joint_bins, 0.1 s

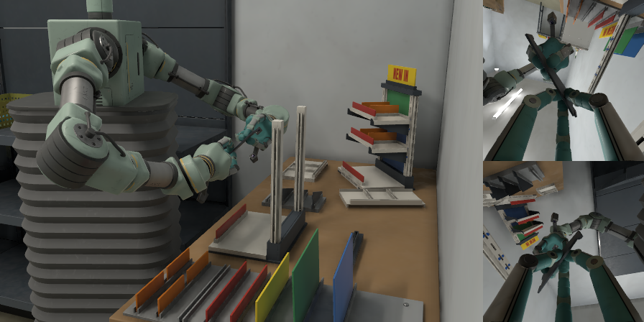R joints 21 69 -62 125 6 24 -16, 362 -125 960, 36 93 0, -66 26 70, 0, tips 0 -10 147, 5 4 146, -6 4 146. L joints 58 25 -78 90 -42 56 27, 407 -113 997, -35 -93 -1, 67 -24 -71, 0, tips 0 9 146, 5 -4 146, -5 -4 146. Torso joints 380. Base. Camera 394 -1348 1260, 0 97 -25, 100 0 0

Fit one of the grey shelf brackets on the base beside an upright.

128 128 128 128 128 128 128 45 128 128 128 128 128 128 128 128 128 128 128 128 128 128 128 128 39 128 132 131 132 125 133 123 125 133 128 128 128 128
